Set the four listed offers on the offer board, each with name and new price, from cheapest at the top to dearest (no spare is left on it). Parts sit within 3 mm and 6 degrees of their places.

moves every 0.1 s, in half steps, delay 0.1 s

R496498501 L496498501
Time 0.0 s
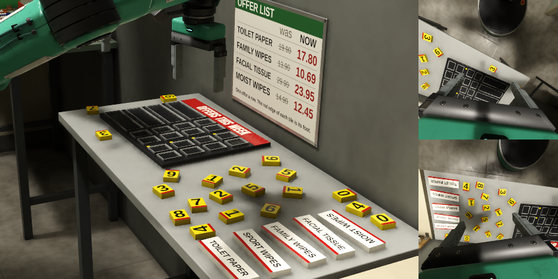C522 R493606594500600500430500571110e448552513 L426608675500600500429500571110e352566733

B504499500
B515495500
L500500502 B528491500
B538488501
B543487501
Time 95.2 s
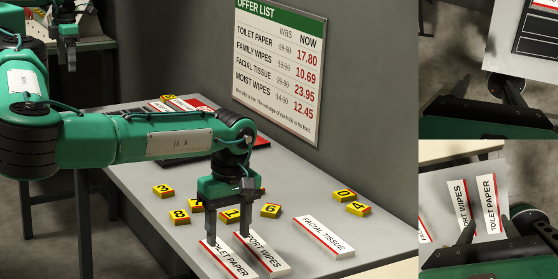C522 R509666536500600501412500453060e432596487 L396640741500600500550500413080e308594772

R499502482
R499498494498500500500
hold
R498498500
hold
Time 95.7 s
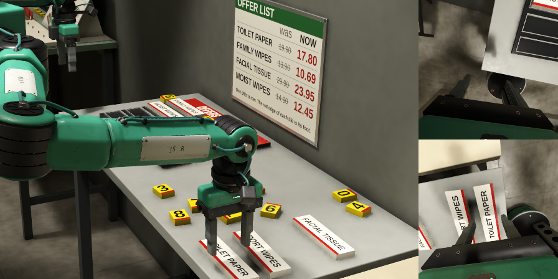C522 R509667533500600500412500453060e429595486 L396640741500600500550500413080e308594772

hold
hold
R496496503
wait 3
R496512501
R496526501
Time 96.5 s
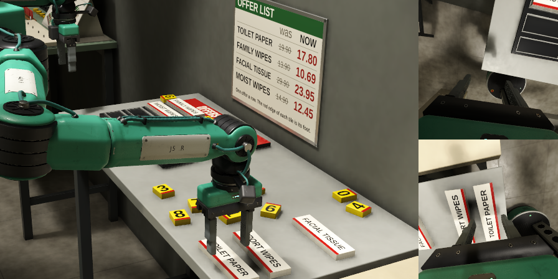C522 R509667533500600500412500453060e430595486 L396640741500600500550500413080e308594772

R496526501
R498520500
R498512500502502500500
R498504500502502500474
hold
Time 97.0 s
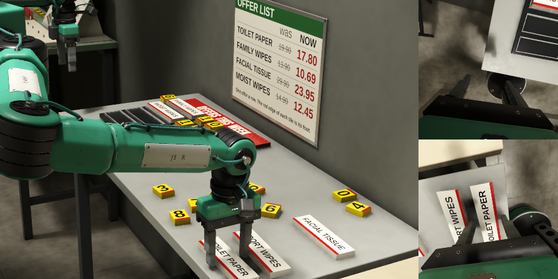C522 R509673533500600500411500454060e430595487 L396640741500600500550500413080e308594772

hold
hold
hold
R496484499e496506499
R496466501e493506497
R494450513e497500496
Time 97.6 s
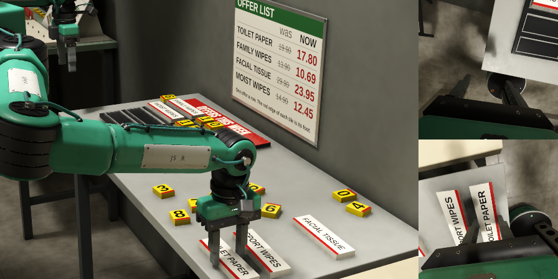C522 R508671533500600501411500454043e429596486 L396640741500600500550500413080e308594772

R489440528e504496499
R481442554e514496501
R472454582500498500500e527500505
R465472608e547502512
R462488625e565500525
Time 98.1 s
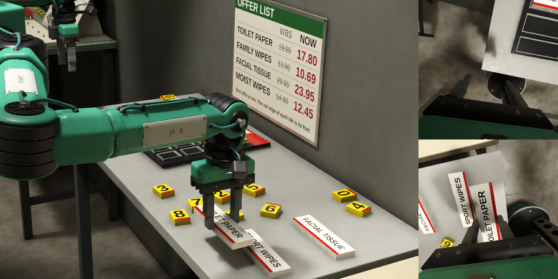C522 R504658548500600500412501453043e435596488 L396640741500600500550500413080e308594772

R459496631e583500532
R457498632e593502542
R457498632500498502500e603502555
R457498634e612504569
R459498633
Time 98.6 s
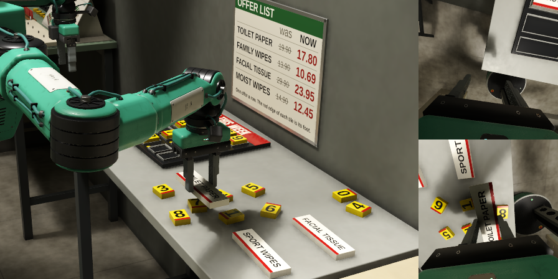C522 R494657581500600500412500453043e455596497 L396640741500600500550500413080e308594772

R457498634
R457498634
R457498634502498500500
R459498633
R459496633e584498648
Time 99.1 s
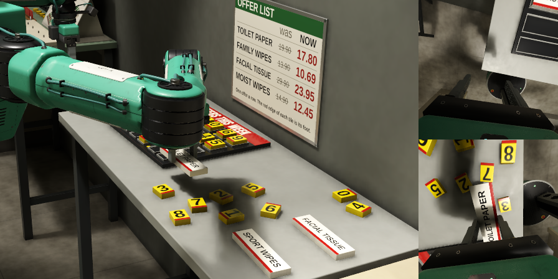C522 R482657622500600500412500452043e491597533 L396640741500600500550500413080e308594772

R459496631
R457498632
R457498632502498502500
R459498633e522500655
R461498633e508498655
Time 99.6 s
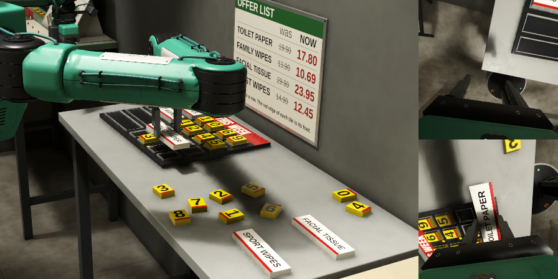C522 R472657656500600500413500451043e503597568 L396640741500600500550500413080e308594772

R461498631e496500647
R461500631500498500500
R461504631
R461510631
R462516629e455510624
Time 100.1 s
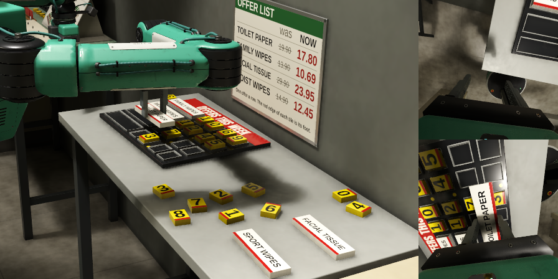C522 R461657693500600499413499450043e501598609 L396640741500600500550500413080e308594772

R467520612
R476518590
R485512562
R492508536
hold
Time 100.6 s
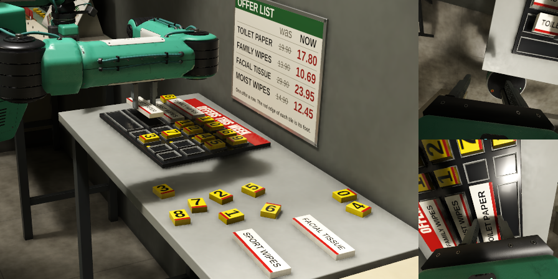C522 R452662722500600499413500450043e489601637 L396640741500600500550500413080e308594772

R502500502
R502498498502498500500
hold
R502498498500500500500
hold
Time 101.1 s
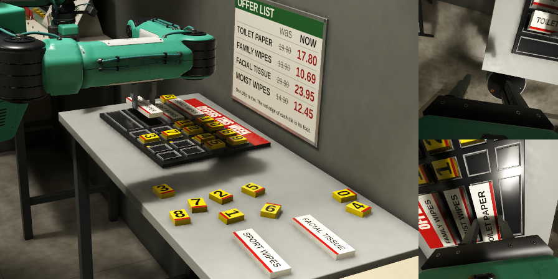C522 R452663724500600500414500450043e489601637 L396640741500600500550500413080e308594772

hold
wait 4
R501498496
R503498493
hold
hold
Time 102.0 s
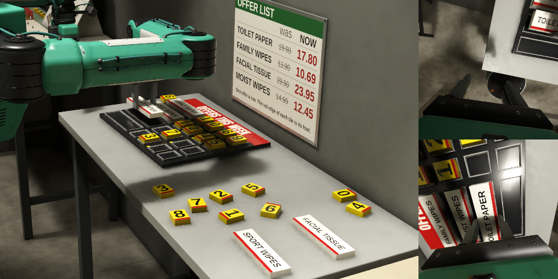C522 R453663723500600500413500450043e489601637 L396640741500600500550500413080e308594772

hold
R499510496
R501524496
R501526496500500498500
R500520498
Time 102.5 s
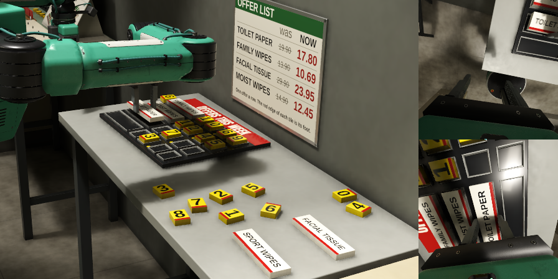C522 R453667723501600500413501450043e489604637 L396640741500600500550500413080e308594772

R500512498
R500508498
hold
R502506498502500502510
R502506498502500502509
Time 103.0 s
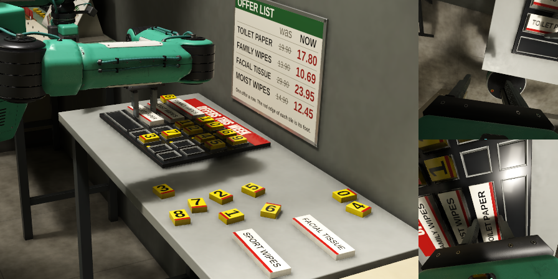C522 R453669723502600499414501450043e488604638 L396640741500600500550500413080e308594772

hold
R500498498
R499494496
R499482496e502488498
R499468496e500480502
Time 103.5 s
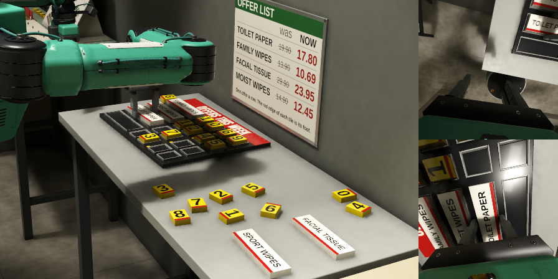C522 R453668723501600500414501450052e489604637 L396640741500600500550500413080e308594772

R504458487e508478488
R511456472500500500508e515480479
R521462447e528484452
R531472423e537488432
R539484400e543492409
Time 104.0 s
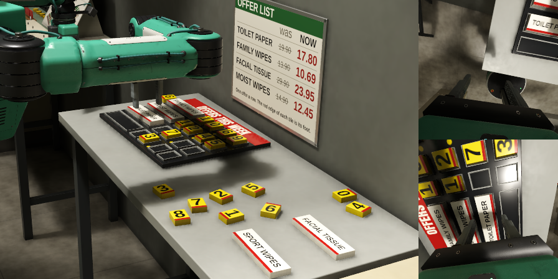C522 R458658712502600500414502450060e495598626 L396640741500600500550500413080e308594772

R544496384e543498391
R549498377e539502377
R551500375e531500370
R549500375e521498370
R549500377e511498370
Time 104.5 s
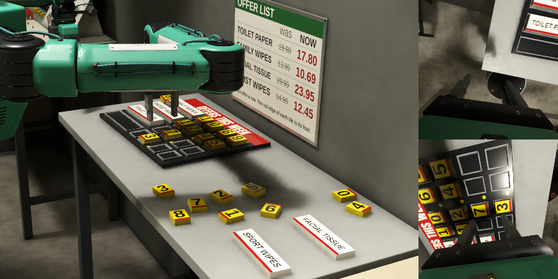C522 R471658679501600500414501450060e504597592 L396640741500600500550500413080e308594772

R549498377
R549500375
R549500377
R549500377
R549500377
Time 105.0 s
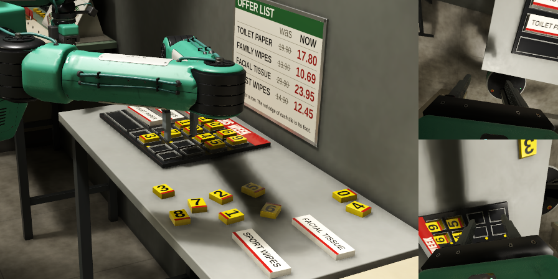C522 R485658645501600500414501450060e500597553 L396640741500600500550500413080e308594772

R549500377
R547498380
R547498380500502500500
R547502380
R547508380
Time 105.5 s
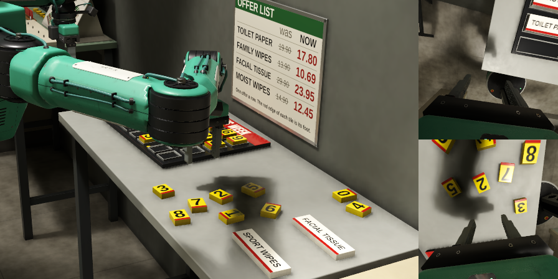C522 R498658611500600501413501450060e481596519 L396640741500600500550500413080e308594772

R547516380
R548524384e429500434 Le502500502
R540526397e444502451
R532524417e459500465
R522518443
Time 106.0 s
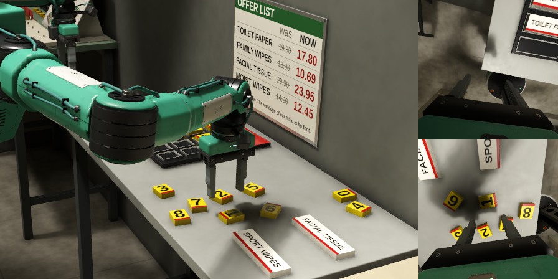C522 R509664584500600501413500450060e465596504 L396640741500600500550500413080e308594772

R512510465
R503502485
R499498496
hold
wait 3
R496498503
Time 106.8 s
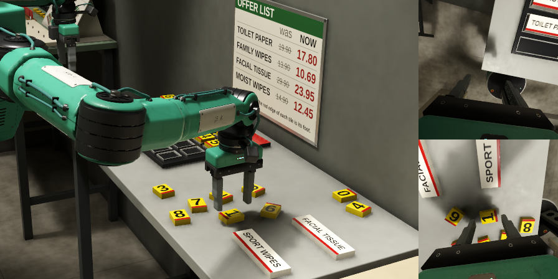C522 R512667577500600500413500451060e460595500 L396640741500600500550500413080e308594772

hold
hold
R496496501
hold
R498498500
R498510498500498500500
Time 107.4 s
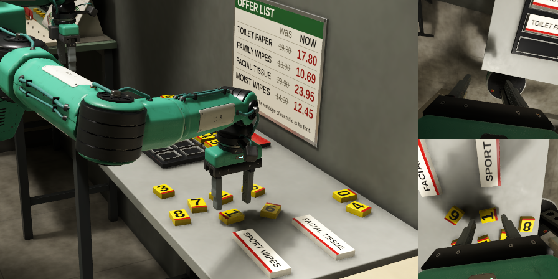C522 R512666577500600500413500451060e461595501 L396640741500600500550500413080e308594772

R498524498500496500500
R498526498
R496522499
R496514499
R498506500500498500474
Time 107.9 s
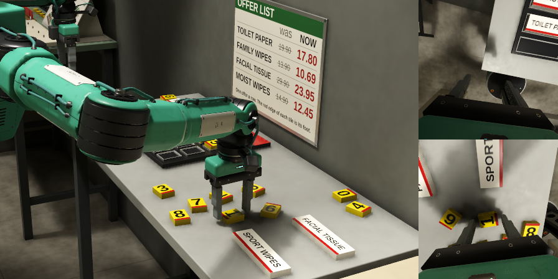C522 R512672577500600500414500449060e461595501 L396640741500600500550500413080e308594772

hold
hold
hold
hold
R498486500
R496470501
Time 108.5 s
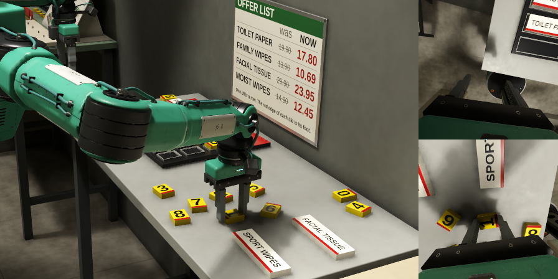C522 R512673577500600500414500448043e462595501 L396640741500600500550500413080e308594772

R494452509
R489442520
R482444544
R472450570
R462466594
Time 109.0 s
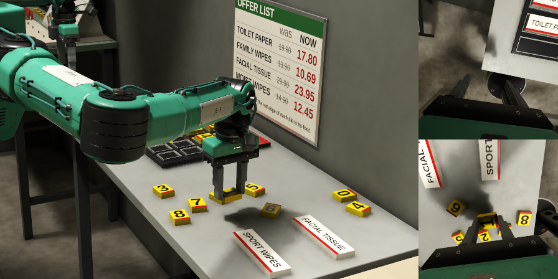C522 R510661583500600500414500448043e463595502 L396640741500600500550500413080e308594772

R455486612500502500500
R453496620
R453498622
R451498621e582504603
R451498621e576498614
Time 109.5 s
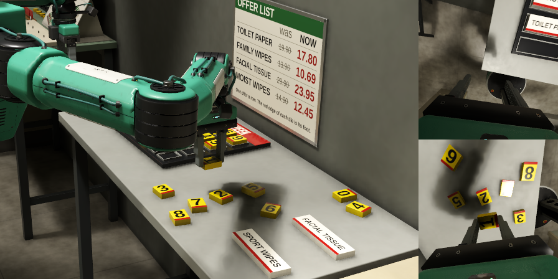C522 R499657613500600500414500449043e483597521 L396640741500600500550500413080e308594772

R453498622e568498620
R453498622e560500627
R453498620500500502500
R453496620
R453500620
